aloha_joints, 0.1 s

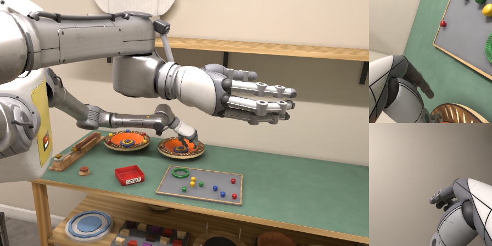R joints 14 119 11 128 -138 80 5, 552 -477 636, 100 -1 0, -1 -99 -13, 104, tips 9 -10 133, 25 112 135, 7 113 135, -11 113 131. L joints 22 48 -24 92 35 -48 -19, 716 449 96, 35 37 -86, -77 63 -4, 17, tips 15 -27 134, 17 -73 135, 6 -47 79, -10 -43 71. Torso joints 848. Base. Camera 285 -930 749, 26 90 -34, 96 -26 4
[0.383, 0.839, -0.413, 1.608, 0.615, -0.837, -0.337, 0.16, 0.015, -0.027, 0.134, 0.017, -0.073, 0.135, 0.006, -0.047, 0.079, -0.010, -0.043, 0.071, 0.236, 2.068, 0.191, 2.240, -2.410, 1.390, 0.082, 1.00, 0.009, -0.010, 0.133, 0.025, 0.112, 0.135, 0.007, 0.113, 0.135, -0.011, 0.113, 0.131, 0.848, 0.000, 0.000, 0.000]

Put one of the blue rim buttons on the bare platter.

[0.417, 0.792, -0.459, 1.641, 0.611, -0.860, -0.368, 0.18, 0.015, -0.026, 0.134, 0.016, -0.075, 0.136, 0.006, -0.047, 0.080, -0.011, -0.043, 0.072, 0.239, 2.068, 0.190, 2.240, -2.410, 1.390, 0.081, 1.00, 0.009, -0.010, 0.133, 0.025, 0.112, 0.135, 0.007, 0.113, 0.135, -0.011, 0.113, 0.131, 0.848, 0.000, 0.000, 0.000]
